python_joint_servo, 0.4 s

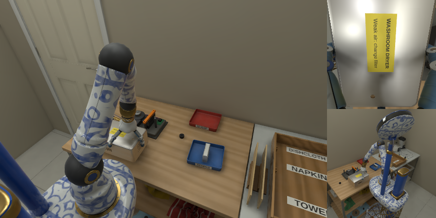R joints 22 30 36 132 -15 22 52, 395 111 93, 1 20 -98, 88 -46 -9, 142, tips 0 -97 135, 80 49 137, -75 43 141. Torso joints 591. Base. Camera -167 -409 828, 71 37 -60, 43 -90 -5
arm.servo_j([0.378, 0.517, 0.630, 2.296, -0.260, 0.378, 0.906])
arm.gripper.move(0.142)
arm.move_thumb(0.000, -0.097, 0.135)
arm.move_index(0.080, 0.049, 0.137)
arm.move_middle(-0.075, 0.043, 0.141)
torso.move(0.591)
base.move(0.000, 0.000, 0.000)

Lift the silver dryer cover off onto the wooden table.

arm.servo_j([0.358, 0.547, 0.598, 2.301, -0.272, 0.336, 0.903])
arm.move_thumb(0.004, -0.051, 0.147)
arm.move_index(0.029, -0.001, 0.144)
arm.move_middle(-0.053, 0.031, 0.148)
